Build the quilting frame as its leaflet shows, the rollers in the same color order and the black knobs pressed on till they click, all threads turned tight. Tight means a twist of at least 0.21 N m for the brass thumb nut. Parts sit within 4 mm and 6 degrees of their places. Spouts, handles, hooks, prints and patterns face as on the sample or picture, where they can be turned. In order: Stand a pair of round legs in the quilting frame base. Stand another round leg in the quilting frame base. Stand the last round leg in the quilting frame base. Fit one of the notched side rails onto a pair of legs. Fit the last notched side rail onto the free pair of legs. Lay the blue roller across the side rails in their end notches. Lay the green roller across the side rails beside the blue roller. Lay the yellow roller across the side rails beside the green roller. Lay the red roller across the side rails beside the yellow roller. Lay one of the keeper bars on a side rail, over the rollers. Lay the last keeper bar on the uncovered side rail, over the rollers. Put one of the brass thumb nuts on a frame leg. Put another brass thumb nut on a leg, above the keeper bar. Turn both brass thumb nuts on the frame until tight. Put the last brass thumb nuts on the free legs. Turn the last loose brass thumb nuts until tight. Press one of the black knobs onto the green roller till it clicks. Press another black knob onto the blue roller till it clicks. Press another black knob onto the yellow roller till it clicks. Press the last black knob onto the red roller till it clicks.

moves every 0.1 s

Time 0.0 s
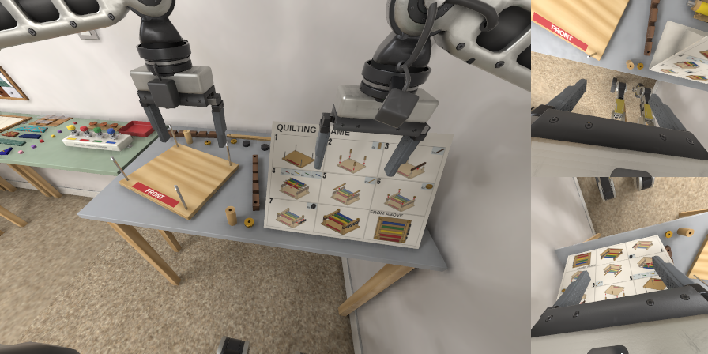C543 R540553315500600500401500516110e601521284 L466551333500600500599500484110e403507300 E509544

hold
R500497500 L500497500
R500491500e500491500 L500491500e500491500
R500483500e500482500 L500483500e500482500
R500476500e500477500 L500476500e500477500
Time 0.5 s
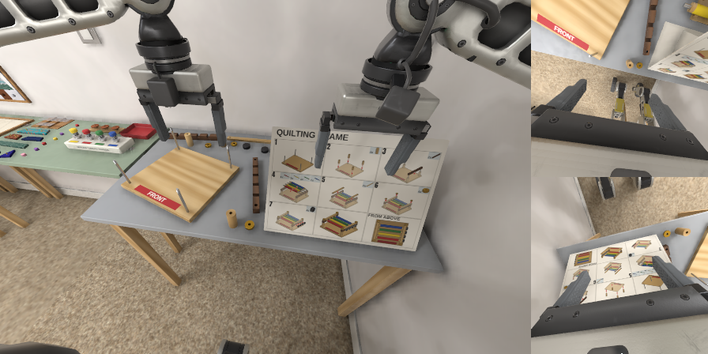C543 R540553315500600500401500516110e601522284 L466550333500600500599500484110e403508300 E509544

R500473500e499476500 L500474500e501477500
R500477500e500479500 L500477500e500479500
R500480500e500480500 L500479500e500479500
R500481500e500480500 L500480500e500479500
R500484500e501481500 L500484500e499481500
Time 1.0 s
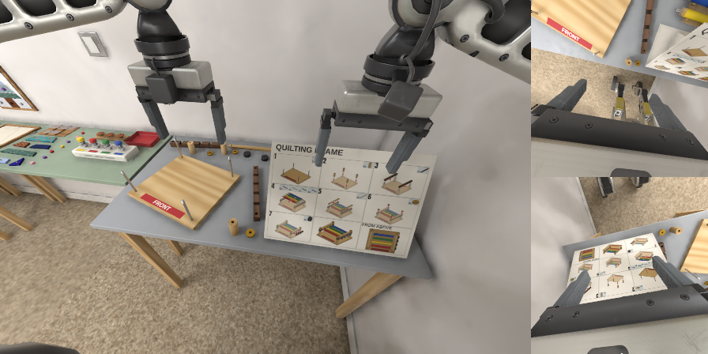C543 R540552315500600500401500516110e601522284 L466549333500600500599500484110e403508300 E509544

R500492500e501489500 L500492500e499488500
hold
L500501500
hold
hold
hold
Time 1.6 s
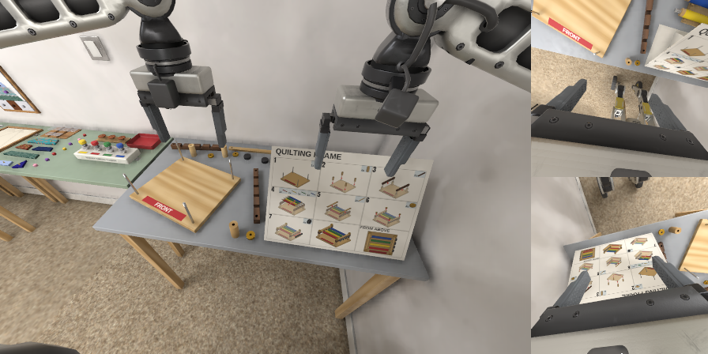C543 R540553315500600500401500517110e601521284 L466551333500600500599500484110e403507300 E509544

B500500503
B500500508
B500500515
B500500523
L499500500 B500500530
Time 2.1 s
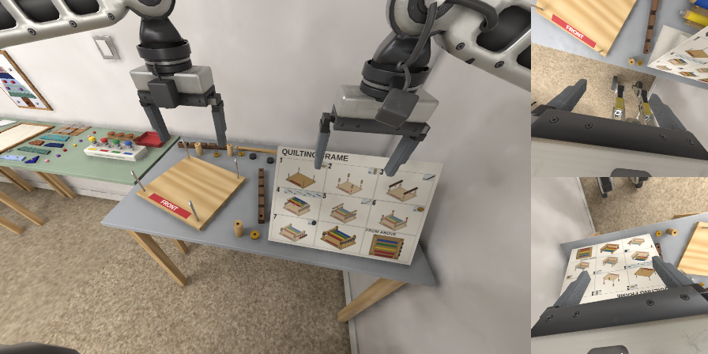C543 R540553315500600500401500516110e601521284 L466551333500600500599500484110e403507300 E509544

R499500500 B500500536
B500500542
B500500548
B500500554
B500500560
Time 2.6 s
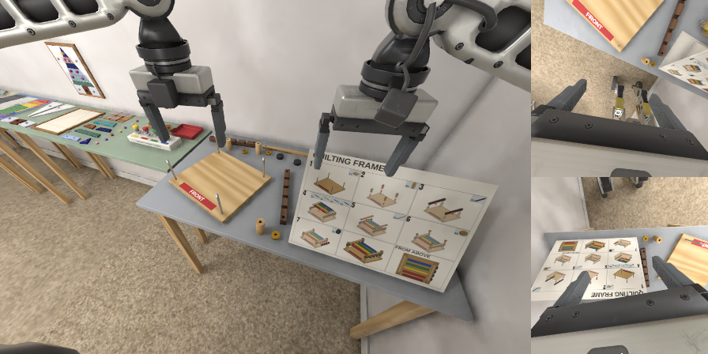C543 R540553315500600500401500516110e601521284 L465551333500600500599500484110e402507300 E509544

L499500500 B500500564
B500500568
B500500573
R499500500 L500500499 B500500576
B500500579
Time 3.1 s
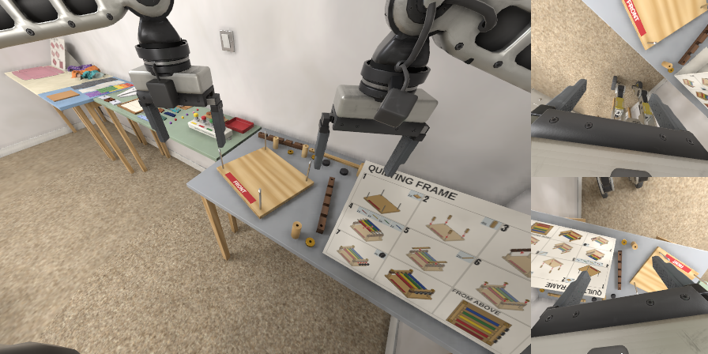C543 R540553315500600500401500516110e601521285 L465551333500600500599500484110e402507300 E509544

B500500581
B500500583
B500500584
B500500584
B500500584
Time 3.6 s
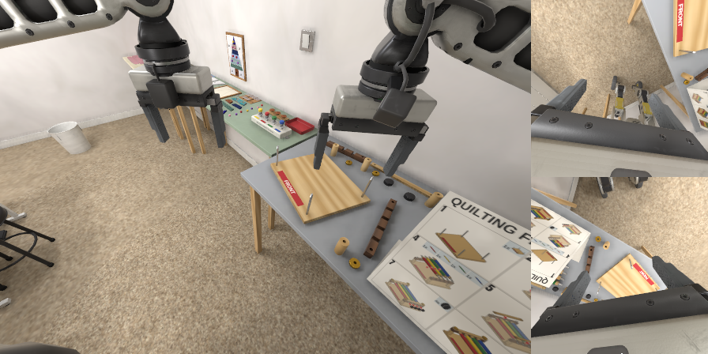C543 R540553315500600500401500516110e601521285 L465551333500600500599500484110e402507300 E509544

B500500584
B500500582
B500500580
B500500578
B500500575
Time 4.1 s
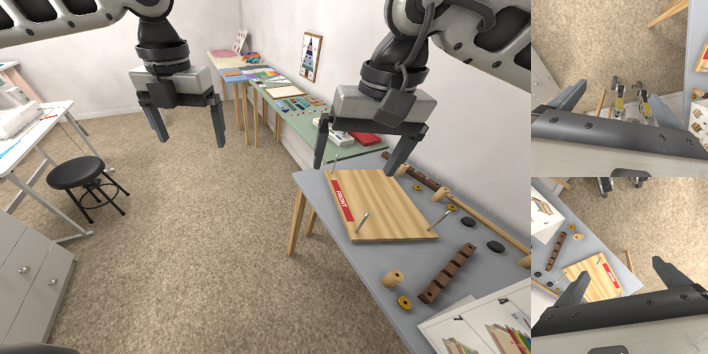C543 R540553315500600500401500516110e601521285 L465551333500600500599500484110e402507300 E509544

B500500571
B500500567
B500500563
B500500558
B500500553
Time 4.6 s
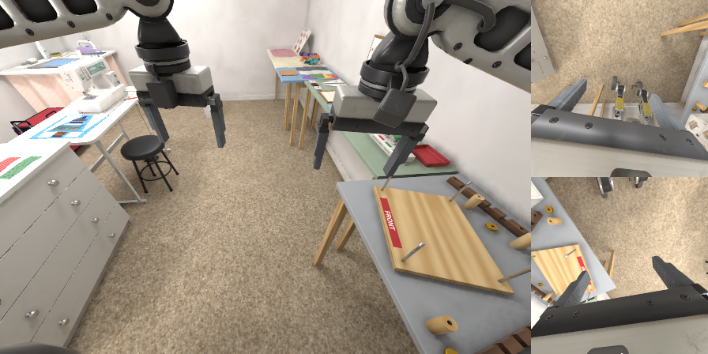C543 R540553315500600500401500516110e601521285 L465551333500600500599500484110e402507300 E509544

R501500500 B500500547
B500500540
B500500534
L501500500 B500500527
B500500520
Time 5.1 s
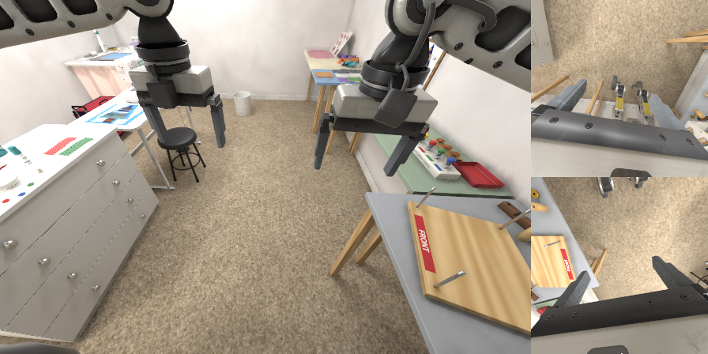C543 R540553315500600500401500516110e601521285 L465551333500600500599500484110e402507300 E509544

R501500500 L501500501 B500500513
B500500507
L501500500 B501500500
B503500492
B506500485
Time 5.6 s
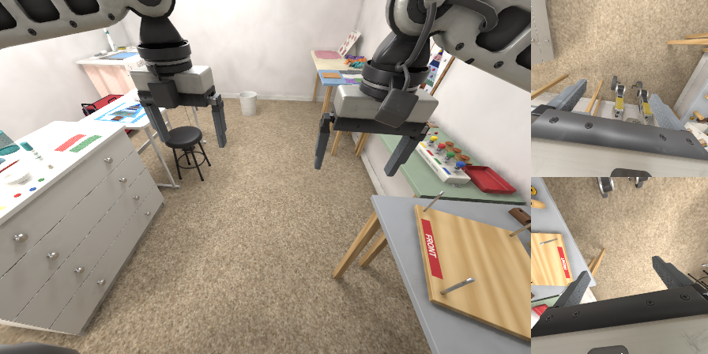C543 R540553315500600500401500516110e601521285 L466551333500600500599500484110e403507300 E509544

B508500478
R501500500 B511500471
B513499464
L501500501 B516499458
B518499452
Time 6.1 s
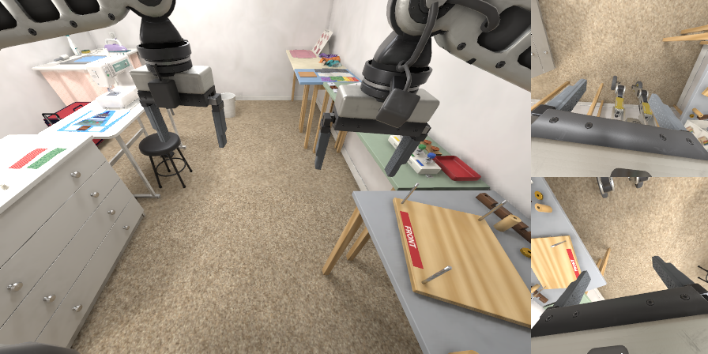C543 R540553315500600500401500517110e601521284 L466551333500600500599500484110e403507300 E509544

B521499446
B522499441
R501500500 B524499436
L501500500 B526499431
B528498427
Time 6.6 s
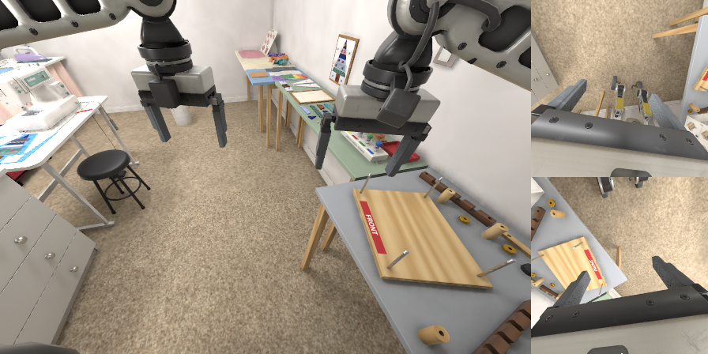C543 R540553315500600500401500517110e602521284 L466551333500600500599500484110e403507300 E509544

B528498424
B529498421
B530498419
B531497417
B532497416
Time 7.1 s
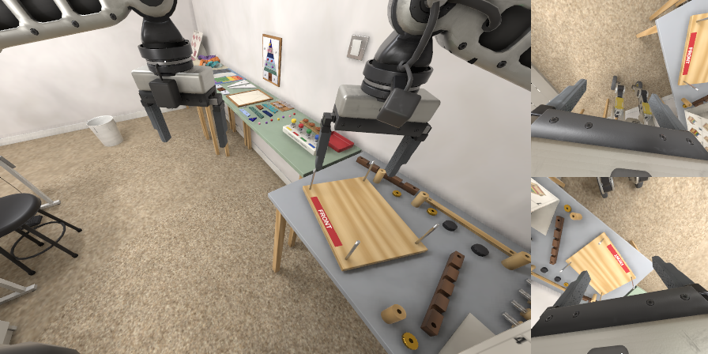C543 R540553315500600500401500516110e602521284 L466551333500600500599500484110e403507300 E509544

B532497416
B532498416
B531498417
B531498418
B530498420
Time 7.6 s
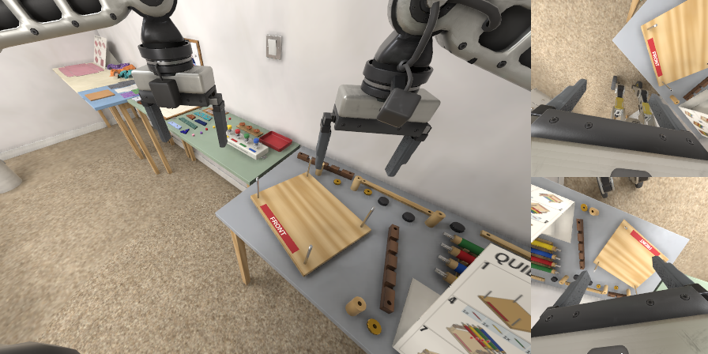C543 R540553315500600500401500516110e602521284 L466551333500600500599500484110e403507300 E509544

B529498423
B528498426
B526498429
B525498433
B523498438
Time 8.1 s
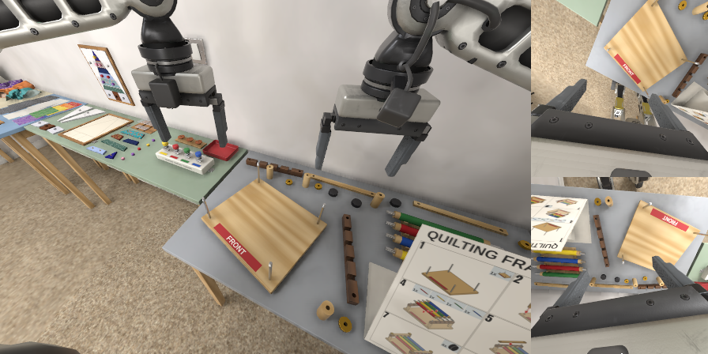C543 R540553315500600500401500516110e601521284 L466551333500600500599500484110e403507300 E509544

B521499444
B519499449
B517500455
B515500461
B512500468
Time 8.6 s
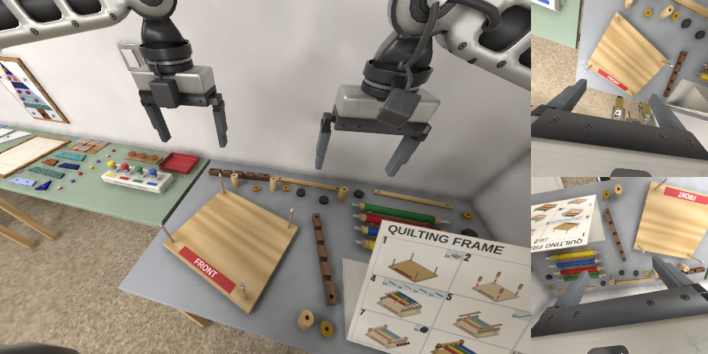C543 R540553315500600500401500516110e601521284 L466551333500600500599500484110e403507300 E509544

R499500500 L499500499 B510499474
L499499499 B507500481
B504500489
R499500500 L498500500
hold
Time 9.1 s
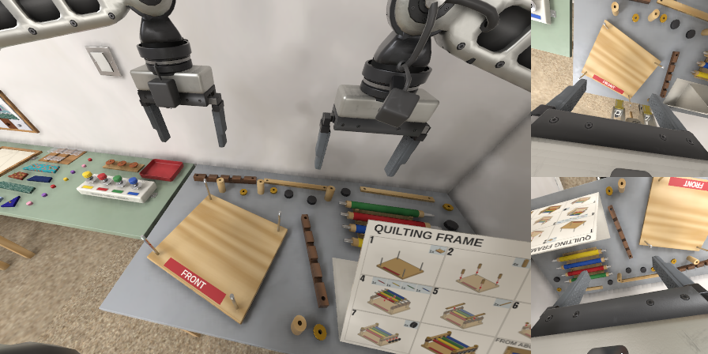C543 R540553315500600500401500516110e601521284 L466551333500600500599500484110e403507300 E509544

L500500499
hold
hold
hold
E494501
E478504
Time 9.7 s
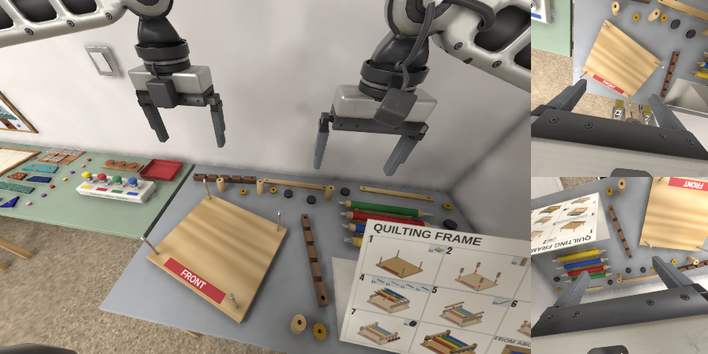C544 R539553315500600500401500515110e601521286 L464551333500600500599500485110e402507299 E508544

E464506
E463506
hold
hold
hold
